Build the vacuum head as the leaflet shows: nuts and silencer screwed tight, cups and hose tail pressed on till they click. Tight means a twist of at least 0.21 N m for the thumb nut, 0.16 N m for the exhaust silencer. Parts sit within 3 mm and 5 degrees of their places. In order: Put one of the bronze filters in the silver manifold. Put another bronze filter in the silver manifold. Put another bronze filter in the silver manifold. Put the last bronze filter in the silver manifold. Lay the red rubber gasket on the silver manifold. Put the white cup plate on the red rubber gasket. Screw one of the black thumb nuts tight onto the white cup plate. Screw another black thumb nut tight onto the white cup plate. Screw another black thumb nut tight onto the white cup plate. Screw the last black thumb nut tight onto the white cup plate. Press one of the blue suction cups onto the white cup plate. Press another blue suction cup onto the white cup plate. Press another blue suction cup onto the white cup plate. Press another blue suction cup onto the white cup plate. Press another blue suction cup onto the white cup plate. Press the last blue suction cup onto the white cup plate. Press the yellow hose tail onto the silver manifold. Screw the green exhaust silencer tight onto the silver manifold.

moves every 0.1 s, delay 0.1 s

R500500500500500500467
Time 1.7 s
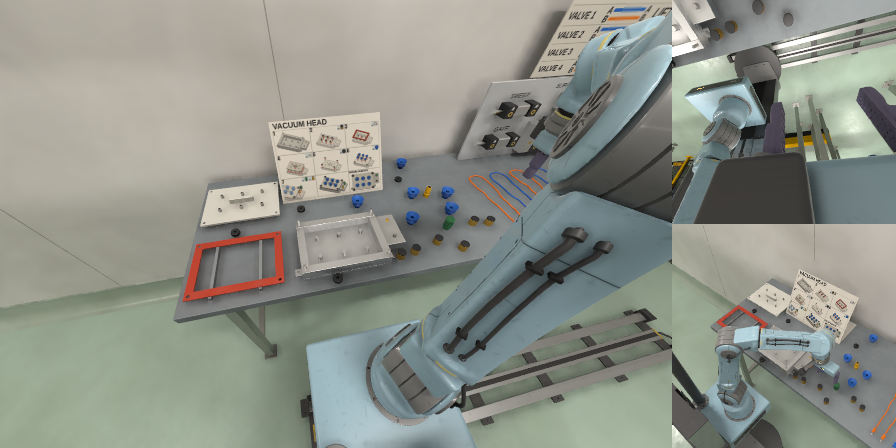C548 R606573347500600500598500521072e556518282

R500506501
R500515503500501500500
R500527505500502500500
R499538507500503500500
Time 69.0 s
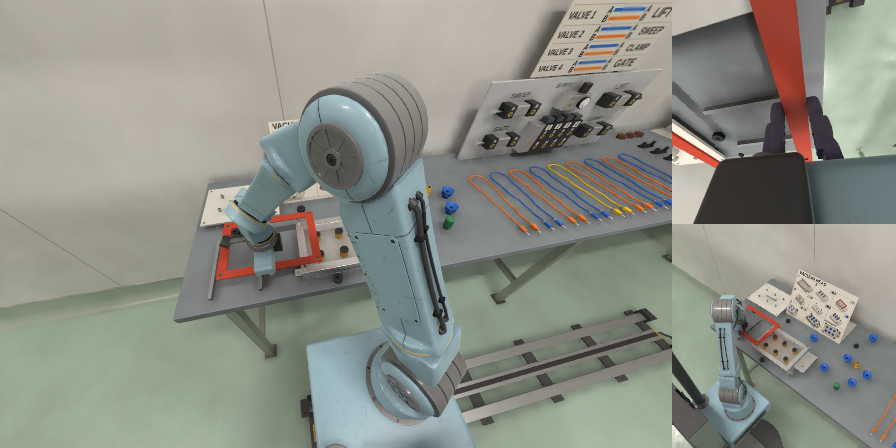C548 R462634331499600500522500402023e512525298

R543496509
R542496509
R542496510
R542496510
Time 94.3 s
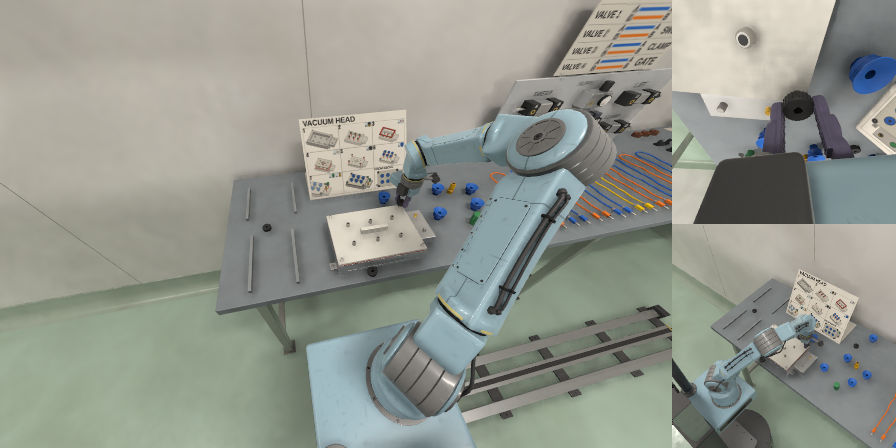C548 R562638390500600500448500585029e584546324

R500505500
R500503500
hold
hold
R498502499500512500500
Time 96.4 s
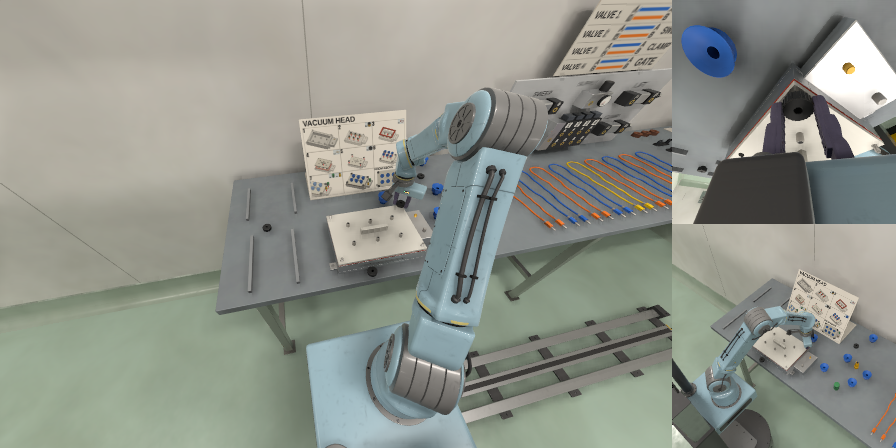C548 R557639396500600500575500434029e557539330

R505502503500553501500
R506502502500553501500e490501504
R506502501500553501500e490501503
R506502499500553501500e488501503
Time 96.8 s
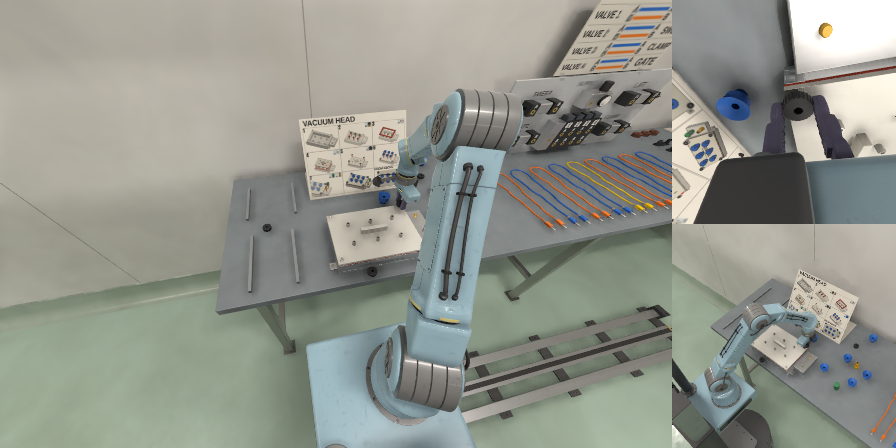C548 R559639397500600500505500400029e551540332

R506502498500553500500e487501502
R505502497500553500500
R504502496500552501500
R504502495500553500500
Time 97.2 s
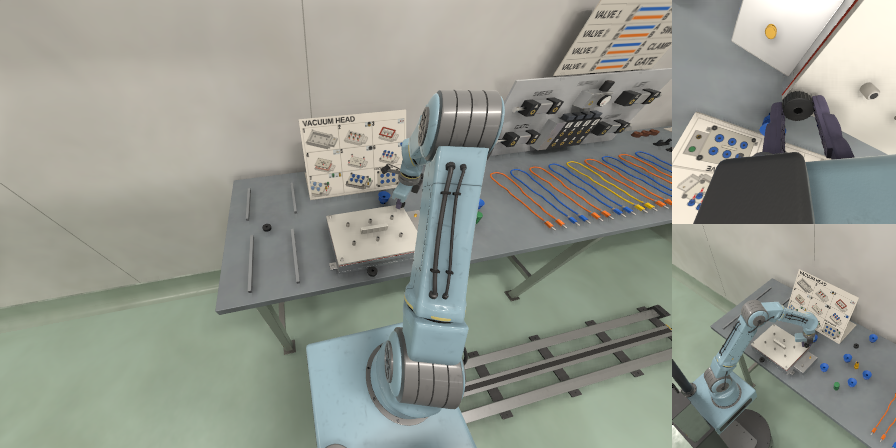C548 R562639396500600500431500427029e545540332

R502502494500552500500
R501502495500542501500
R500502496500532500500
R499502498500518500500
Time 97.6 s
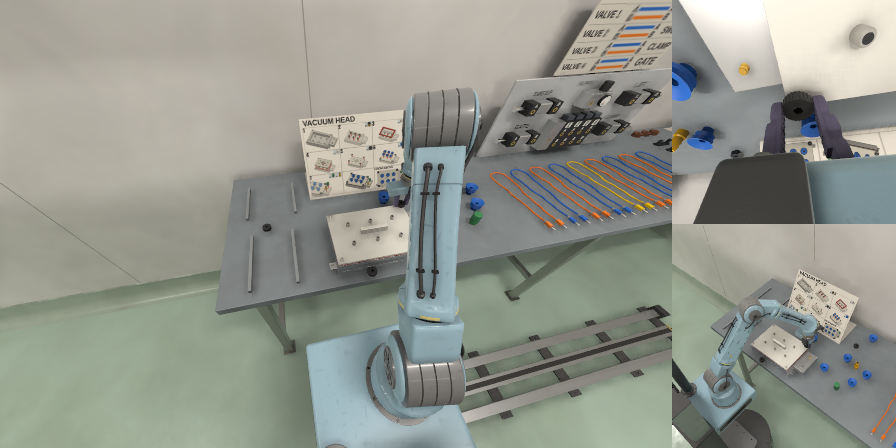C548 R563639394500600501401501489029e538540333

R499502499
hold
hold
R499502500499500501514
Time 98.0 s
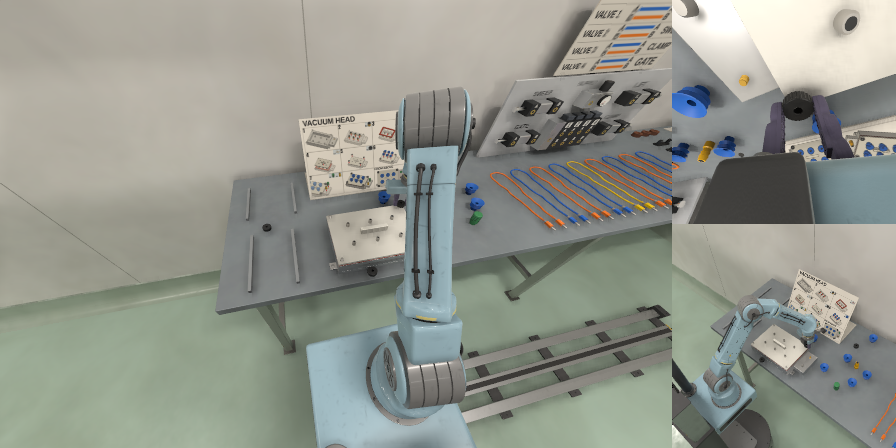C548 R563639394501600501400501500029e538540333

R499502500499500501510
R499502500500499500500
hold
R499500500500496500500
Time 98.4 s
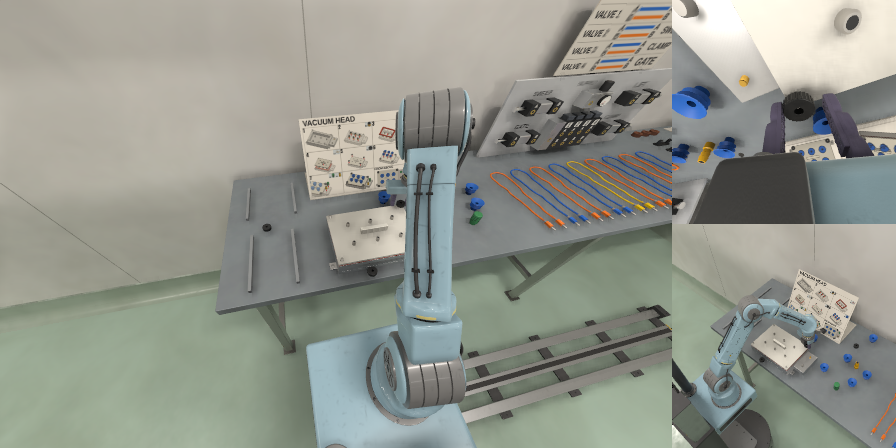C548 R564639394501600500400501500039e538540333

R501500501500489500500
R502499503500477500500e514499500
R500499506500461500500
R498500507500451500500
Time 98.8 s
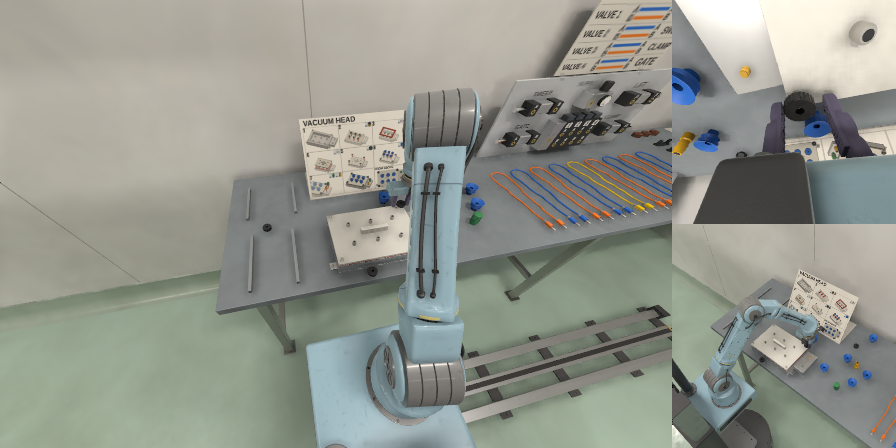C548 R564639395501600500406501465039e542540333

R495500507500448500500
R494500505500448500500
R493500504500447500500
R492500503500447500500
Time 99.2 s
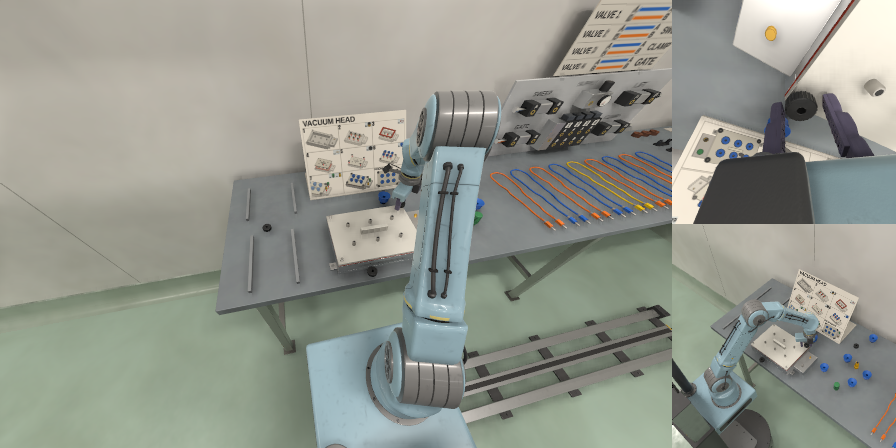C548 R562639397500600500451501413039e547540333

R492500501500447500500
R492500499500448500500e516500497
R492500498500448500500
R493500496500448500500
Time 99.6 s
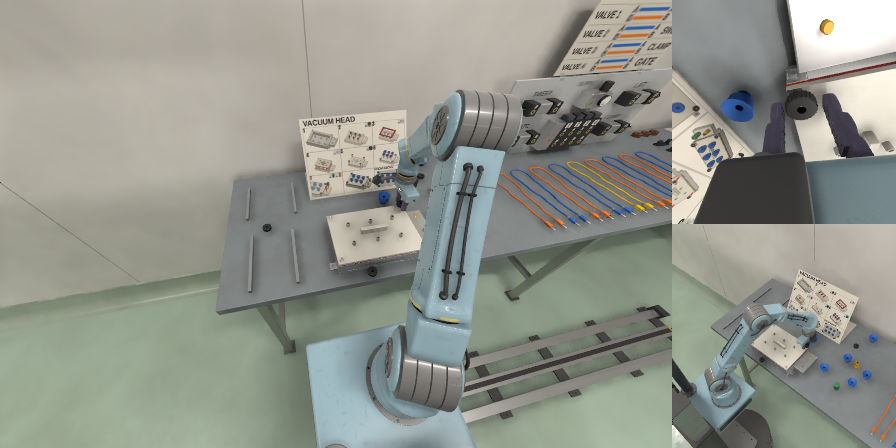C548 R558639397500600500538500408039e555540332

R493500495500447500500
R495500494500447500500
R496500492500448500500
R497500492500447500500e517500494
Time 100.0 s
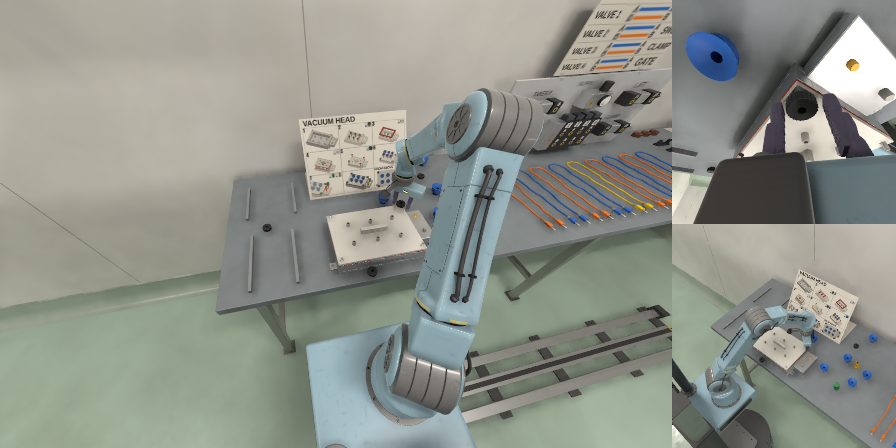C548 R555639395500600500593500463039e560540329

R499500492500447500500e518500494
R502501492500447500500e517500494
R503500492501447500500e517501493
R504500492501447500500e518502493
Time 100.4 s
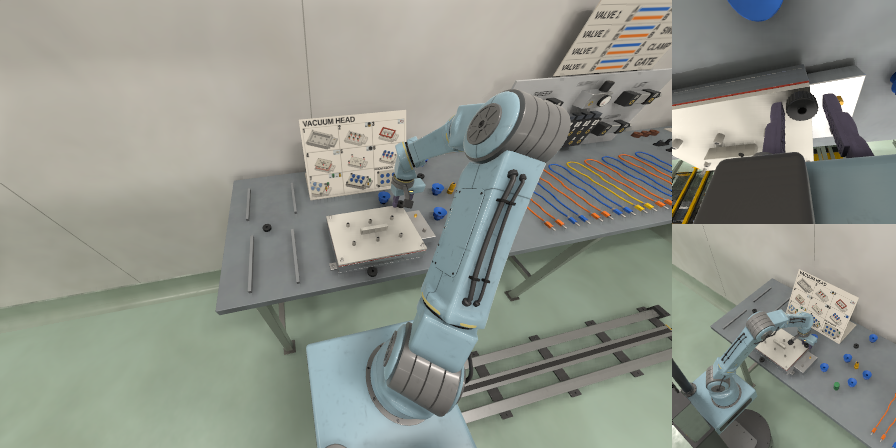C548 R556639391500600500590500543039e568540327

R506500494500449500500e518503495
R507500495500447500500e519504496
R508500496500447500500e520505496
R508500498500448500500e519507496
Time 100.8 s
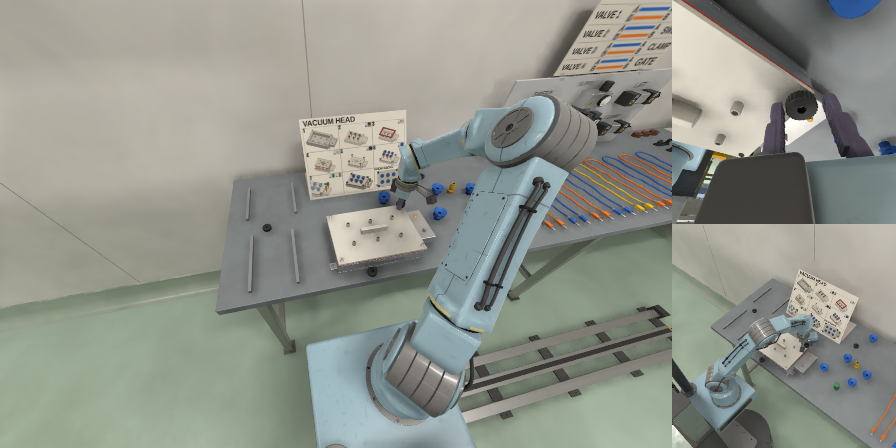C548 R559639389500600500532500595039e576542325

R508500500500449500500e518508497
R507500501500453500500e517508498
R505500502501462500500
R503500503500473500500
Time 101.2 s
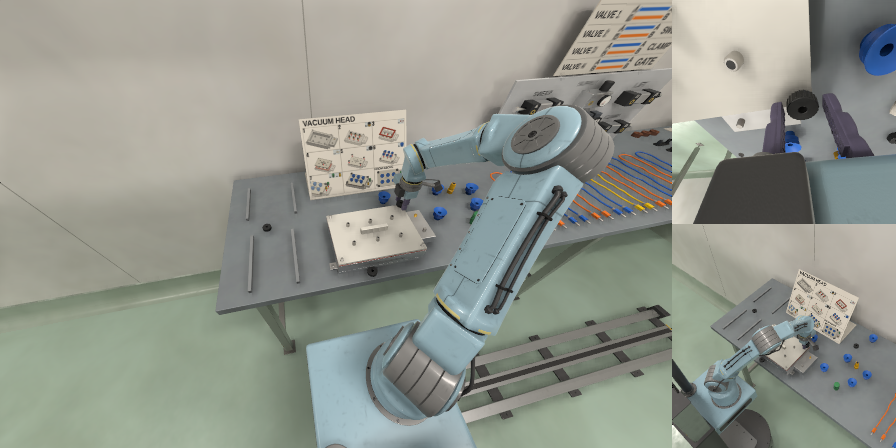C548 R561639389500600500464500593039e583545324

R501500503500484500500
R500501503500492500482
hold
hold
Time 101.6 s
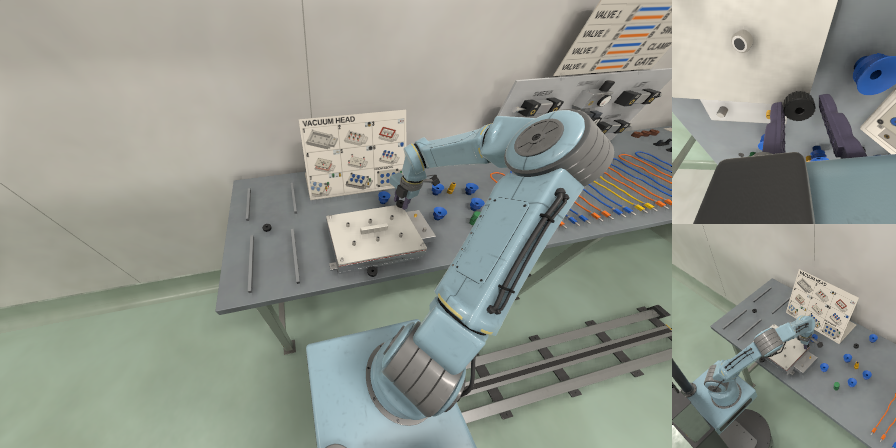C548 R562639390501600500449500586030e584546325

hold
hold
hold
R500499500500504500500
